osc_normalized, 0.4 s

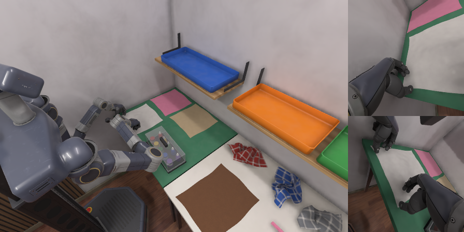R 439 90 27, 0 0 -100, 91 41 0, 33, tips 15 22 124, 24 70 125, 6 71 125, -10 40 66, -22 39 59. L 480 283 22, 0 0 -100, -95 -31 0, 34, tips 15 -22 124, 24 -71 126, 6 -71 125, -10 -40 66, -22 -39 59. Base. Camera 71 -682 915, 51 51 -69, 66 -74 -6

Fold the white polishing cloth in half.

[0.004, 0.003, -0.059, 0.000, 0.000, 0.000, 0.31, 0.000, 0.000, 0.000, 0.000, 0.000, 0.000, 0.000, 0.000, 0.000, 0.000, 0.000, 0.000, 0.000, 0.000, 0.000, 0.002, 0.004, -0.045, 0.000, 0.000, 0.000, 0.31, 0.000, 0.000, 0.000, 0.000, 0.000, 0.000, 0.000, 0.000, 0.000, 0.000, 0.000, 0.000, 0.000, 0.000, 0.000, 0.000, 0.000, 0.000]
